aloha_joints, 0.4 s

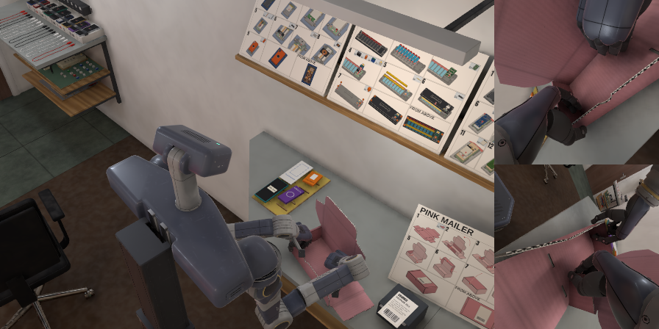R joints -6 17 19 80 34 -87 -119, 498 -155 22, 44 -1 -90, -13 99 -8, 0, tips 31 56 117, 20 59 126, 4 47 121, -12 51 122, -27 53 109. L joints -23 16 -19 87 -22 -82 26, 450 21 39, -7 27 -96, -98 15 12, 33, tips 15 -24 124, 23 -71 125, 7 -71 125, -9 -40 64, -21 -39 58. Torso joints 696. Base. Camera -369 -809 1545, 44 59 -68, 78 -63 -5
[-0.396, 0.275, -0.326, 1.524, -0.379, -1.438, 0.456, 0.34, 0.015, -0.024, 0.124, 0.023, -0.071, 0.125, 0.007, -0.071, 0.125, -0.009, -0.040, 0.064, -0.021, -0.039, 0.058, -0.110, 0.289, 0.333, 1.401, 0.589, -1.513, -2.074, 0.00, 0.031, 0.056, 0.117, 0.020, 0.059, 0.126, 0.004, 0.047, 0.121, -0.012, 0.051, 0.122, -0.027, 0.053, 0.109, 0.696, 0.000, 0.000, 0.000]

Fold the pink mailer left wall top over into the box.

[-0.411, 0.300, -0.340, 1.476, -0.406, -1.476, 0.448, 0.37, 0.015, -0.022, 0.124, 0.023, -0.072, 0.125, 0.006, -0.072, 0.125, -0.010, -0.040, 0.066, -0.021, -0.039, 0.059, -0.109, 0.289, 0.334, 1.398, 0.594, -1.510, -2.079, 0.00, 0.016, 0.078, 0.102, 0.019, 0.027, 0.109, 0.004, 0.046, 0.121, -0.012, 0.050, 0.122, -0.027, 0.053, 0.109, 0.695, 0.000, 0.000, 0.000]
